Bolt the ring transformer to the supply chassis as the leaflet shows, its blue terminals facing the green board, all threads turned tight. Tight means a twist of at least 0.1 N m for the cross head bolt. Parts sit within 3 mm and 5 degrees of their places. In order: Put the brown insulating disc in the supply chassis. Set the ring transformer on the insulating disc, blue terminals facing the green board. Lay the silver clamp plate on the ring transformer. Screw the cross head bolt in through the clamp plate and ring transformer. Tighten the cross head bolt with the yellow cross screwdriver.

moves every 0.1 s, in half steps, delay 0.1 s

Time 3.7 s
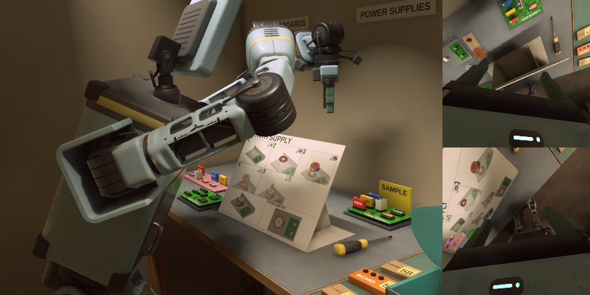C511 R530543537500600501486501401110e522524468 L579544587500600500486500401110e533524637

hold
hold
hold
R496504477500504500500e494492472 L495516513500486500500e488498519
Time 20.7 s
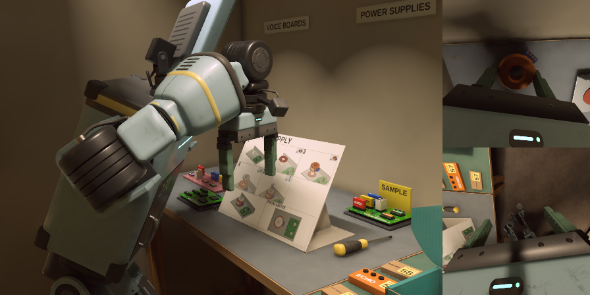C511 R512557451500600500432500427110e456538411 L537620756522597506524500403069e470558699

L524438413500528500500
L530460391500536500500e468514500
L530484381500540500500
L532496375498540499500
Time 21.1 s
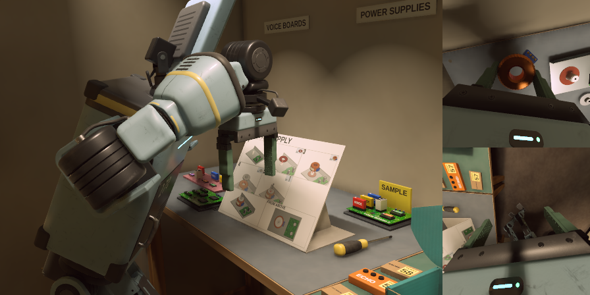C511 R512557451500600500432500427110e456538411 L541607740522597502506501400069e463560699

L532500375497540501500
L532500375498542499500
L532504377500540500500e512500498
L528508382500538500500e520500499
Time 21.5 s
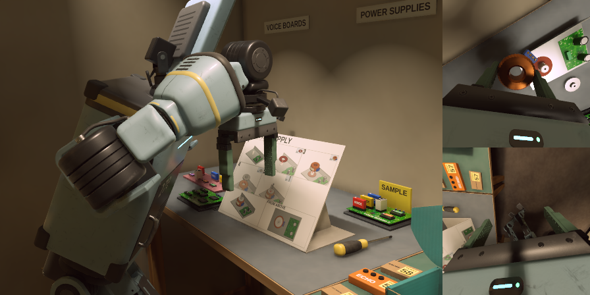C511 R512557451500600500432500427110e456538411 L548607714522597496477501403069e461560700

L527512394497534501500
L518514421497526501500
L512510449498516499500
L507504472498508499500
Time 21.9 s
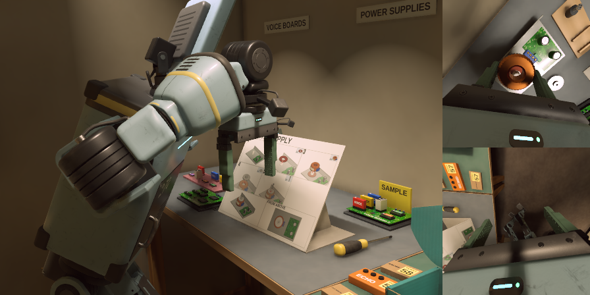C511 R512557451500600500432500427110e456538411 L554610693520598491454501411069e466559699

hold
L498498499
hold
hold
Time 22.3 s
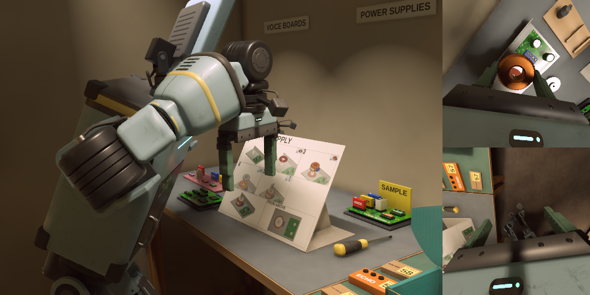C511 R512557451500600500432500427110e456538411 L554611689520597489451500413069e467559699

hold
L486498509
L471500519500502500500
L460506525
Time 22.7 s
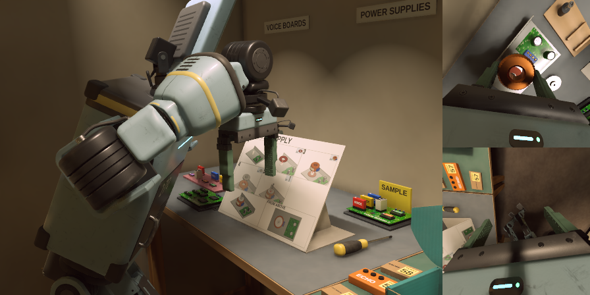C511 R512557451500600500432500427110e456538411 L552611691519597489451500413069e466559699

L460510525501502498500
L469520518e468520498
L481526510e481514499
L491524505
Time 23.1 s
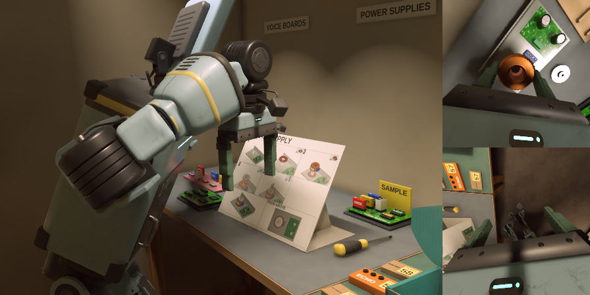C511 R512557451500600500432500427110e456538411 L545615695520597489450501413069e458562699

L495520502
L500516500
L500516500
L500520500
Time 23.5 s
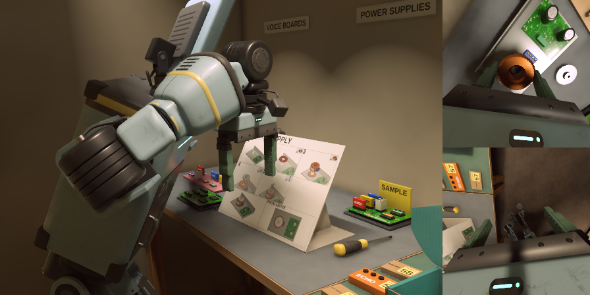C511 R512557451500600500432500427110e456538411 L544620696520597489450501414069e457562699

L498524499
L500520500
L500512500
L500504500
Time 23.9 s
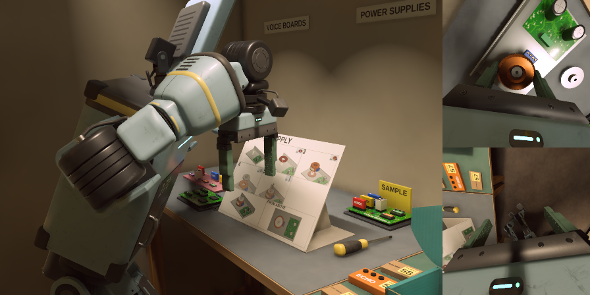C511 R512557451500600500432500427110e456538411 L544625696520597489450501414069e457562699

L500500500
hold
hold
L500500500500500500511
hold
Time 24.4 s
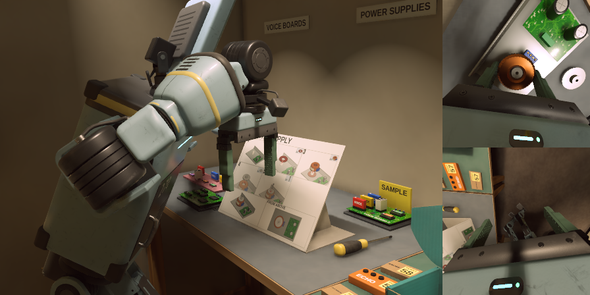C511 R512557451500600500432500427110e456538411 L544625696520597489450501414069e457562699

hold
hold
L498496499
L498476499
L499454497502502501500
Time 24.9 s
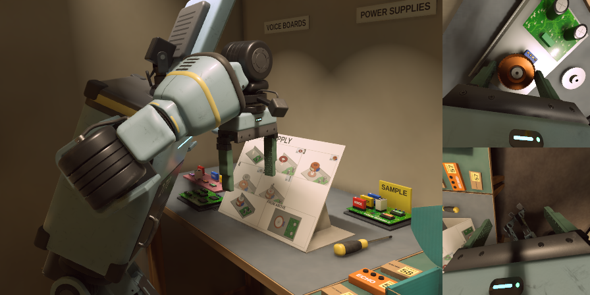C511 R512557451500600500432500427110e456538411 L544625696520597489450501414080e457562699

L492438482503508503500e498504499
L481434462503518508462e500504500
L461448431508534512500e500498500
L446472403513548516500e504496500
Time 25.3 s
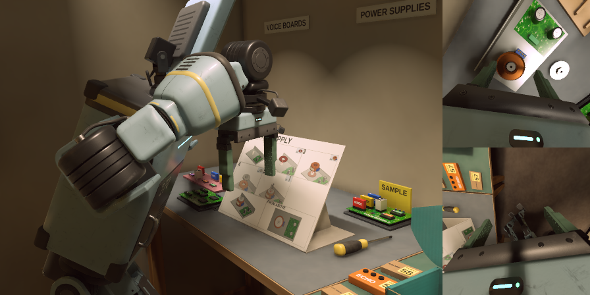C511 R512557451500600500432500427110e456538411 L542613692517598490444501417072e457562699

L443500395515552517500e506498500
L449524407514548514500
L462530433511534511500
L475526456508522507500
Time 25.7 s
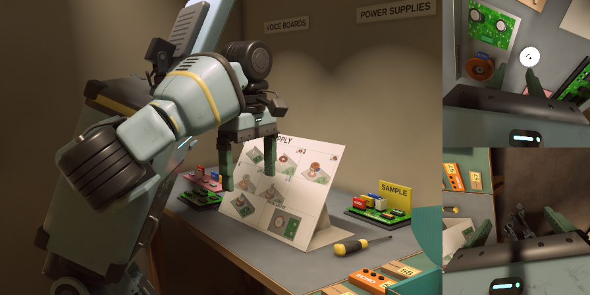C511 R512557451500600500432500427110e456538411 L531611671504600497419501442042e457562699

L489516478503512503500
hold
hold
hold
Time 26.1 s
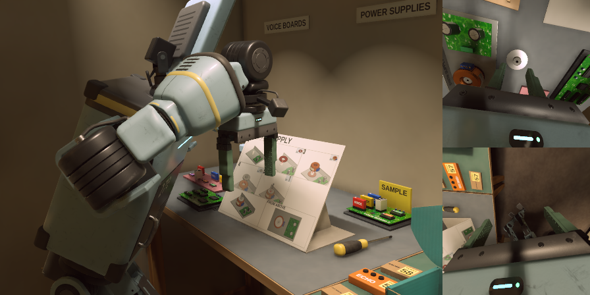C511 R512557451500600500432500427110e456538411 L528615665500600500413500451042e459560700

L499524497
L497548497499498502500
L498556499
L500548500
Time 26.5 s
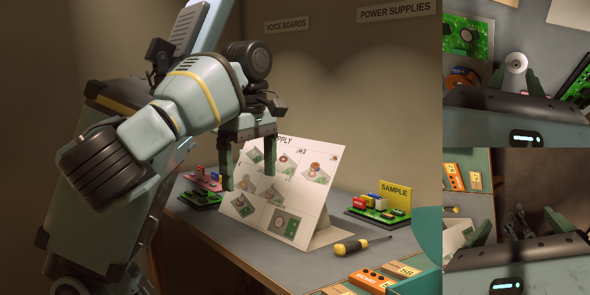C511 R512557451500600500432500427110e456538411 L528621665499600500413499450042e460560700

L500528500
L500512500
hold
hold
